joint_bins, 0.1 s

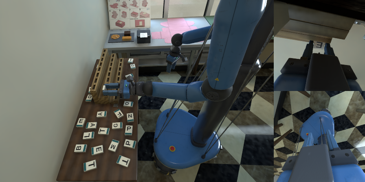R joints -6 -40 114 0 -70 35, 186 -205 804, 7 1 -100, -48 -87 -4, 44. L joints -21 -16 83 -121 -40 -52, 498 187 936, 98 22 1, -22 98 0, 37. Torso joints 787. Base. Camera 193 660 1489, 19 -65 -73, -97 -23 -5

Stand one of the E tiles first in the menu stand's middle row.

128 128 128 128 128 128 118 127 127 130 129 127 127 124 128 128 128 128
